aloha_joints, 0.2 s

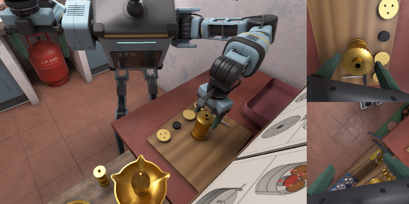R joints 18 136 43 105 138 -95 41, 410 -283 323, 0 0 -100, 0 100 0, 110. L joints 148 43 -109 97 108 -85 164, 542 235 126, 1 -1 -100, -92 -39 -1, 78. Torso joints 309. Base. Camera 911 -22 628, -67 11 -74, 11 99 5
[2.592, 0.743, -1.911, 1.693, 1.881, -1.488, 2.858, 0.71, 0.319, 2.378, 0.755, 1.825, 2.411, -1.654, 0.714, 1.00, 0.309, 0.000, 0.000, 0.000]

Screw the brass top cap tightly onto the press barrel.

[2.591, 0.744, -1.910, 1.692, 1.881, -1.489, 2.851, 0.51, 0.319, 2.378, 0.755, 1.825, 2.411, -1.654, 0.715, 1.00, 0.309, 0.000, 0.000, 0.000]
